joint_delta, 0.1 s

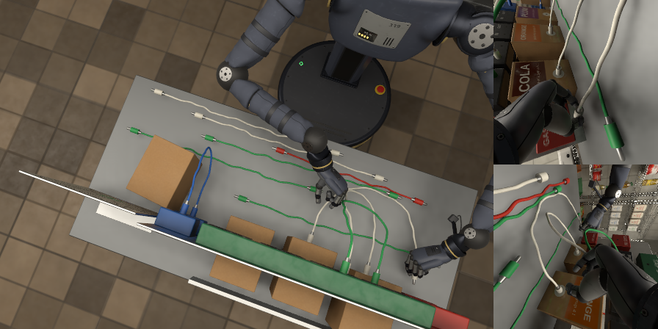R joints 57 26 -72 104 32 -48 -25, 579 38 120, 73 -1 -68, 1 100 0, 14, tips 16 26 124, 15 67 125, 7 43 74, -10 40 66, -21 39 60. L joints 47 53 -55 67 110 -31 -112, 686 382 38, 71 17 -68, -22 97 1, 4, tips 15 -33 123, 18 -59 125, 7 -45 63, -10 -43 56, -22 -42 51. Torso joints 607. Base. Camera 733 -136 1345, -15 -7 -99, -34 94 -2

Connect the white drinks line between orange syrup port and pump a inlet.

R500500500500499500501499i501500500m500500500r500500499l499500500 L518567487606479484575496t504477491i502523490m500501501r500500500l501501501 B500500500
